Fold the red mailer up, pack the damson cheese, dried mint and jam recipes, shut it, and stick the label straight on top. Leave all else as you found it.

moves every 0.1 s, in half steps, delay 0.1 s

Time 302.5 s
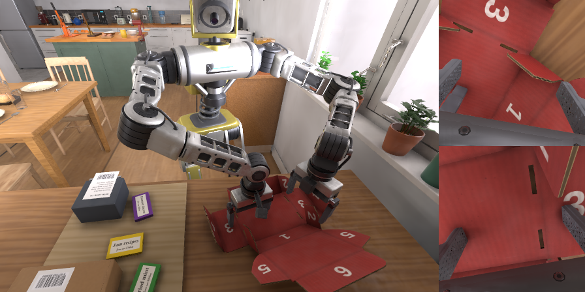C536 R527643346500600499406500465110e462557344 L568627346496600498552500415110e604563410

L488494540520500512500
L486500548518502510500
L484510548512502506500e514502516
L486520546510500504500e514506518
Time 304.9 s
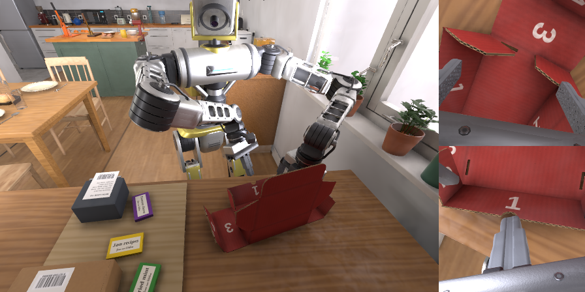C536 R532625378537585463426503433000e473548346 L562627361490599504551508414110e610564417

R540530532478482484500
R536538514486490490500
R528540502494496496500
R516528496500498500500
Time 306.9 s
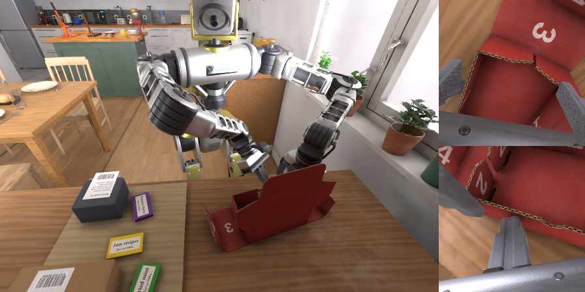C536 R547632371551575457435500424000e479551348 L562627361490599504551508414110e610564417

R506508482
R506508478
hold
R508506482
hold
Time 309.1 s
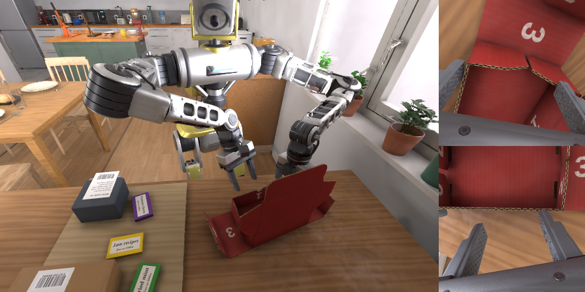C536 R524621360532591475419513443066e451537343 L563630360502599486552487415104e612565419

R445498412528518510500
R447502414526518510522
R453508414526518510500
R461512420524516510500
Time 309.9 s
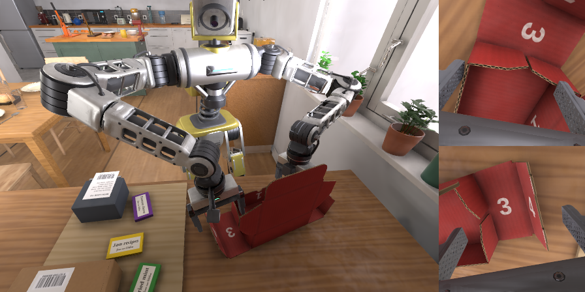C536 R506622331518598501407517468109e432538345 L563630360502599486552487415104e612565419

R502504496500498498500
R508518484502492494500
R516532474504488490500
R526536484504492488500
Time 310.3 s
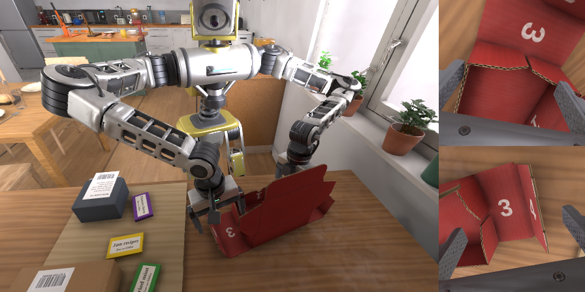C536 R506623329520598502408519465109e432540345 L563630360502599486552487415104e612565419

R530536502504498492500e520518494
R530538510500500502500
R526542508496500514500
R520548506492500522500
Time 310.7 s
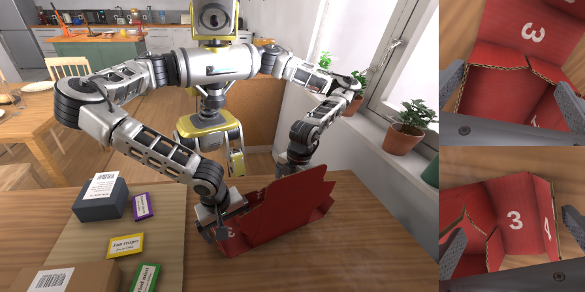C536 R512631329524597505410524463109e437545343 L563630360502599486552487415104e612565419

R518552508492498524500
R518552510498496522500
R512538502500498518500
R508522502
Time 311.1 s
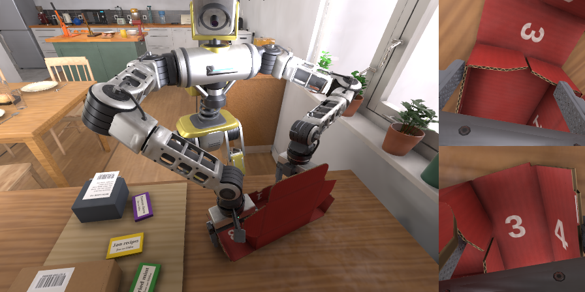C536 R516641330509600500408509462109e451548342 L563630361502599486553487416104e612565420

R510508504
R512504504
R512502504
R510500502
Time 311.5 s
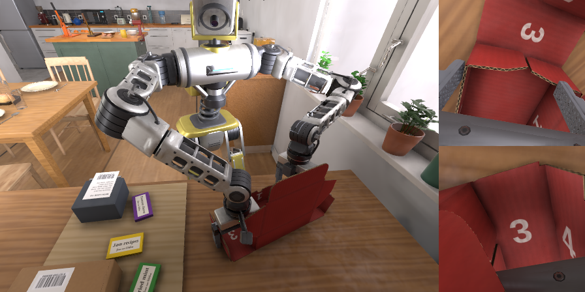C536 R517643331505600500408505461110e455549342 L563630361502599486553487416104e612565420

R506496500
R504488498
R504482498500500496500
R508474500500500490500
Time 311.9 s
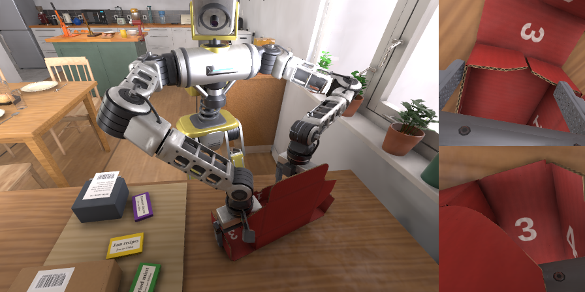C536 R519642331505600500408505461110e456549342 L563630361502599486553487416104e612565420

R510466502500500484500
R516458504500502478500
R520454506502502472500
R520460506502502472500e460488502
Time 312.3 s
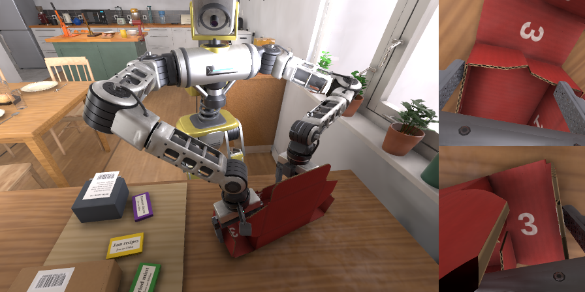C536 R520635332516599500409514462110e449545342 L563630361502599486552487416104e612565420

R518472506502502476500e466488504
R518478504502502478500e470496504
R520478506502502478500
R524474508504502470500
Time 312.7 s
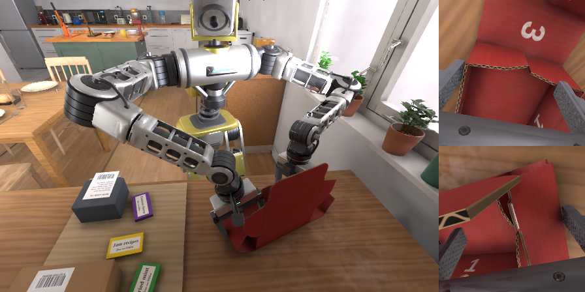C536 R522628333532595500412530464110e441543343 L563630361502599486552487416104e612566419

R526474508506502466500
R522484504506502474500
hold
hold
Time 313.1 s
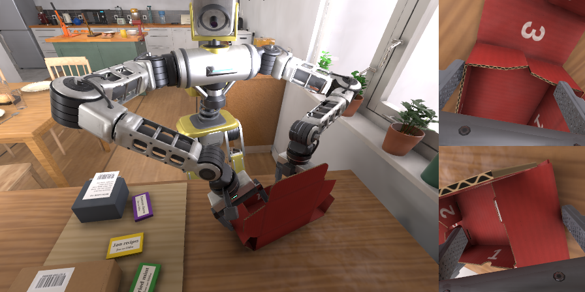C536 R525622334549587502418546466110e434544344 L563630361502599486552487416104e612566420

hold
R512502504502494488500
R518494508504492480500
R522494506506496476500
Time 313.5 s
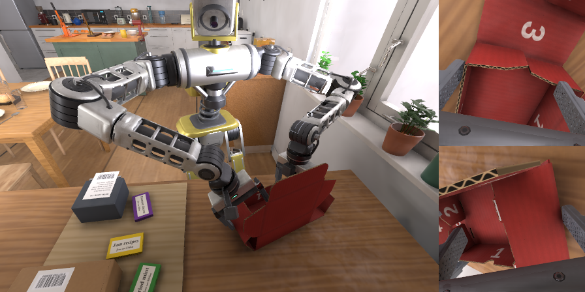C536 R526621335551586503420549466110e433545344 L563630361502599486552487416104e612566420

R522498502506500474480
R516508496504502472500
R508512490504504472468
R496530486500504484500
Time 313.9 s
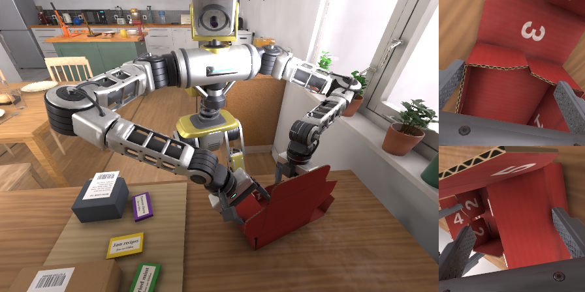C536 R529618336564577506429562467089e428550345 L563630361502599486552487416104e612566420

R494536484496504498485
R496552482492502512500
R502558484488500522500
R504556488482504524500e556474482
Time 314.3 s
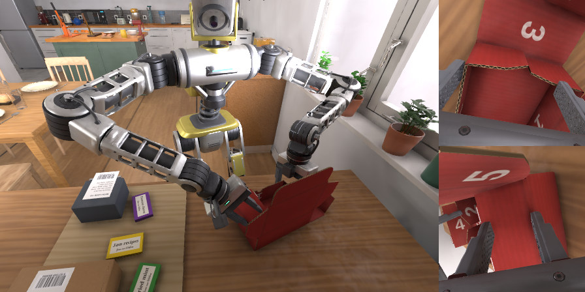C536 R527622333566575502430563467044e426553346 L563630361502599486552487416104e612566419

R504522494476508520500e548458488
R500512498474510520500e538472492
R500514500472510520493e534494494
R498512496470510518500e526510496 Le496508498
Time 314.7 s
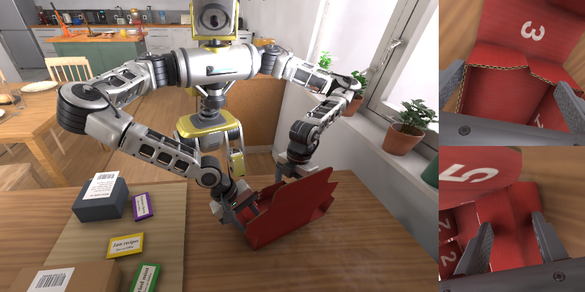C536 R528630332553584487420545462045e437547343 L563630361502599486552487416104e612565420

R498512498470508516494
R496514496470508516500
R498514498470506514490
R496514494468506514492
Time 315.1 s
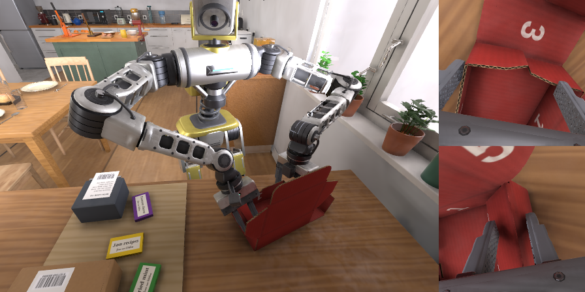C536 R527631332542584464413526459032e442549342 L563630361502599486552487416104e612565419

R498516496470504514494 L496528512512500506503
R494518494476502514500 L496518514
R494522492482500512492 L496506514512500506503
R494528492490500512500 L496484514
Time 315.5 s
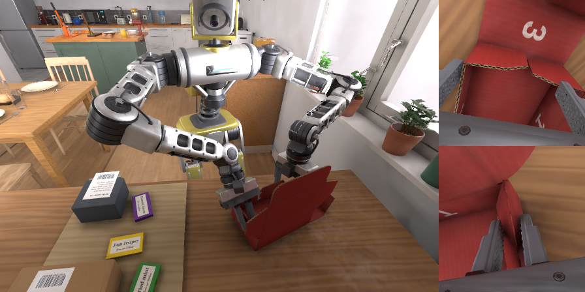C536 R526633331533577445410508457020e449553342 L563630361502599486552487416108e612565419

R494532492496502510500 L498464508
R494530494500502508500 L500468500
hold
R496514498 L500500498
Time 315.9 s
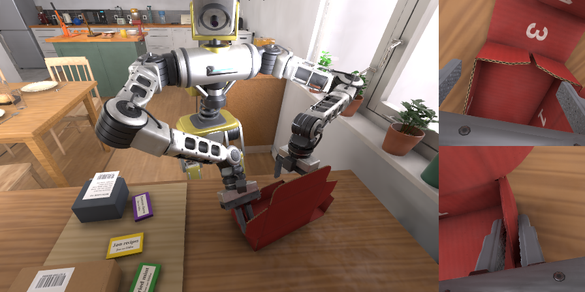C536 R526635330529575440410501457015e453555342 L562625363499600490553492415110e612563420

hold
hold
hold
hold
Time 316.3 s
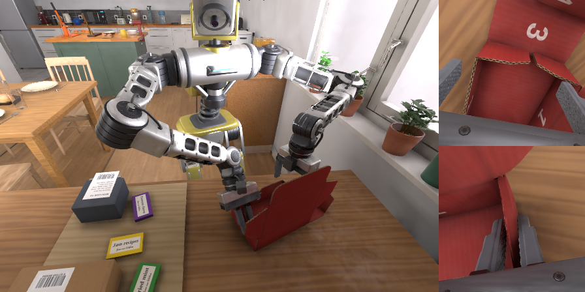C536 R526636330529575440410500457015e453555342 L562625363499600491553493415110e612563420

hold
R494512496502500502497 L504500500500516498500
R492514492502498502500 L510498500498532498500
R490516492 L512496502496536498500
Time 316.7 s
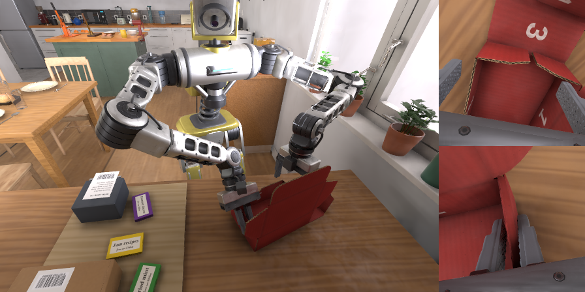C536 R526636330529575441410501457015e453555342 L562625363499600491549493413110e612562420

R492518494 L512496502496536498500
R492522498 L512494500498536498500
R494526500500502502497 L512494500498536500500e508488510
R494528500 L512496500498536500500e510486512
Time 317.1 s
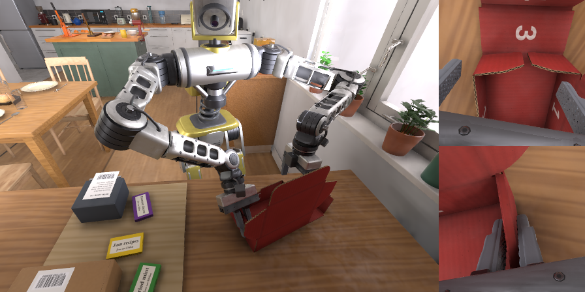C536 R525638329530575441410501456014e452556343 L565623364498599489523490403110e614561422

R492534500502500502497 L512498502498538498500
R492538500 L510498500496538498500
R492544500 L512496498496536498500
R492546500500498502497 L514496496498536498500
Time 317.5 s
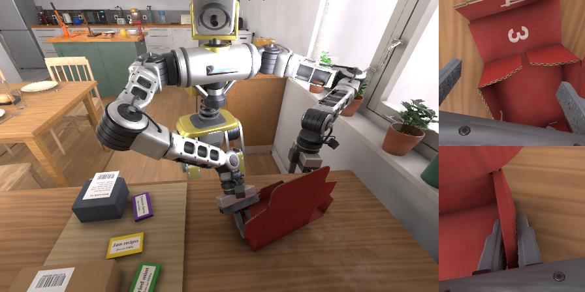C536 R525639329529575441410500457012e453557343 L567622364496599487495487401110e616559425

R492546500498500500507 L514498496498536498500
R492546500498498500507 L518500494498536500500
R494546500 L518502492498536500500
R494544498494498498500 L520502490498536498500
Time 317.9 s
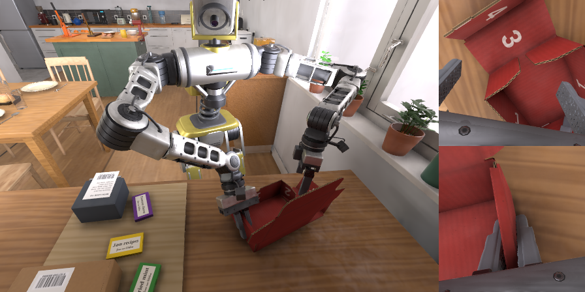C536 R525640330528577443410500457011e453557343 L570621364493599487468485406110e618559428

L522502490498536498500
L524502488498536498500
L524504488498536498500
L522504488498536498500e504492506
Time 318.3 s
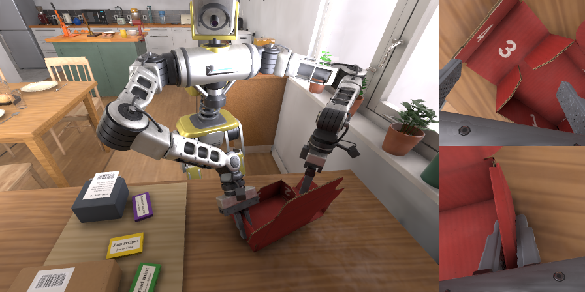C536 R525640330527577443410500457011e453557343 L575621363491599486444484419110e619558430

L522504490496536498500
L522504488496536498500
L524504490498536500500
L522504488498538500500
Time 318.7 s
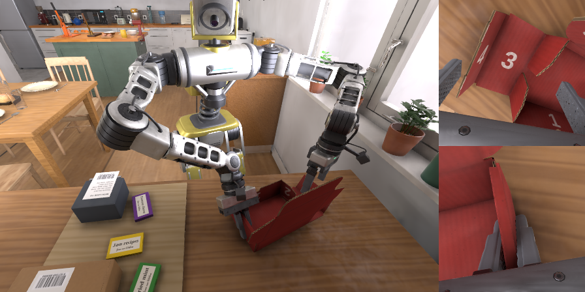C536 R525640330527577443410500457011e453557343 L579622361489598486424483437110e619558431

L522504490498534498500
L512504492500522498500
hold
L500502496500500500500
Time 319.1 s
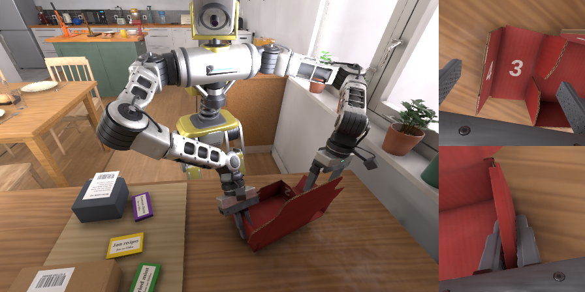C536 R525640330528578443410500457011e453557343 L583622360487598488411483457110e620558431

hold
hold
hold
hold
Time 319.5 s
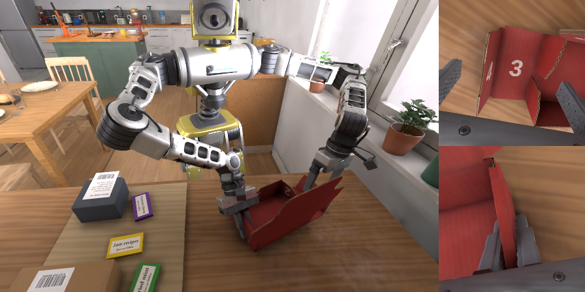C536 R525640330528578443410500457011e453557343 L583622360487598487411483457110e620558431

hold
L502504494
hold
L500504496
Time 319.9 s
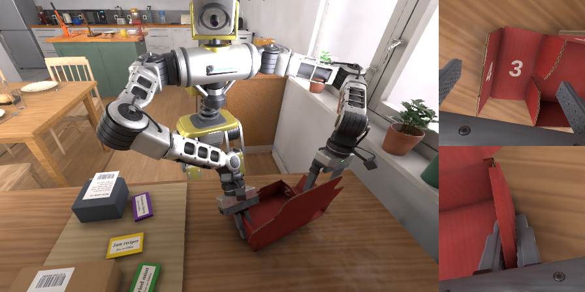C536 R525640330528578443410500457011e453557343 L583622360487598487411483457110e620558431

hold
hold
hold
R496530496494498498510
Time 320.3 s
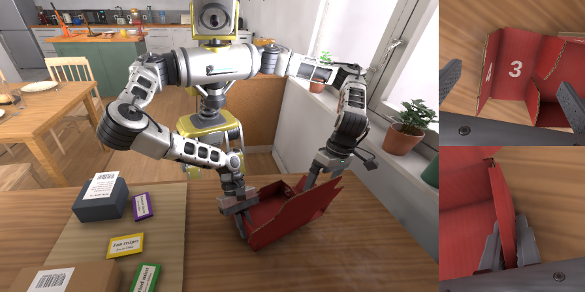C536 R525640330528578443410500457011e453557343 L583622360487598487411483457110e620558431

R498518494494496498504
R500506492
R498494490
R498490492
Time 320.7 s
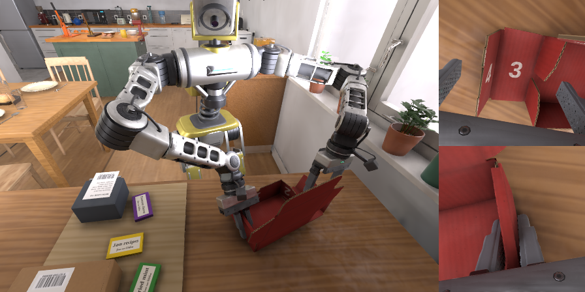C536 R525640330529578444411500455015e453556342 L583622359487598488411483457110e620558431

R498490494494500498500
R500492496
R500496498
hold
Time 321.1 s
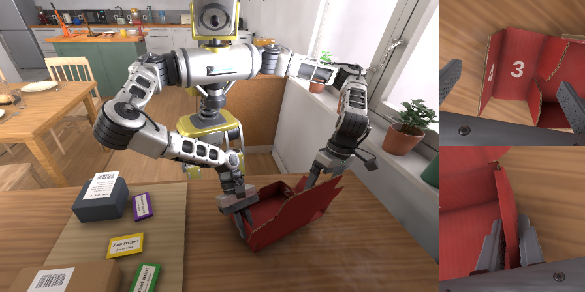C536 R525637329529576442411500455015e452555342 L583622359487598488411483457110e620558431

hold
hold
R498502494500500500496
R496502490
R496506492500500500497
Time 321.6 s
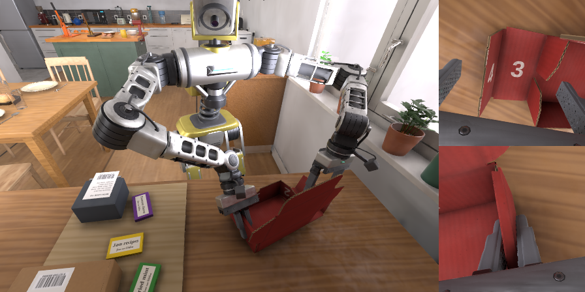C536 R525638328530576442411500455011e452555342 L583622359487598488411483457110e620558431

R500510498
R500514502500500500497
R500518502
R498524502
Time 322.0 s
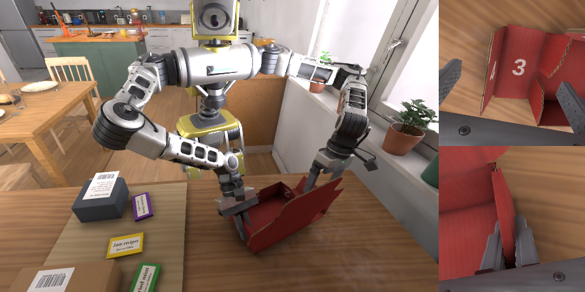C536 R524638327529576442411500455009e451556342 L583622359487598488411483457110e620558431

R496530504
R496536504
R496544504
R494548504
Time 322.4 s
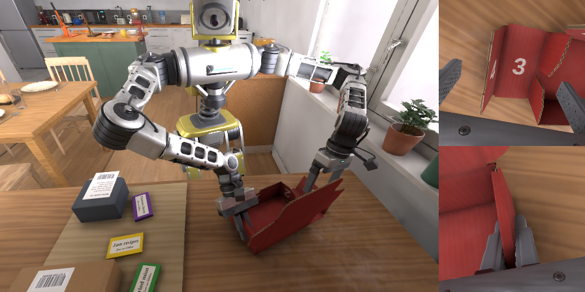C536 R524639327530575441411500455009e451556342 L583622360487598487411483457110e620558431

R494550504
R494552504
hold
R494550504500498500506
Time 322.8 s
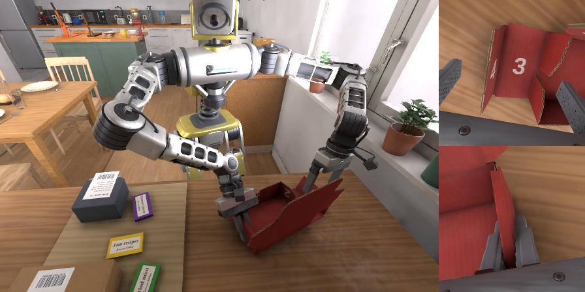C536 R524639327530575441411500455009e451557343 L583622360487598487411483457110e619558431

R494550504
hold
hold
hold
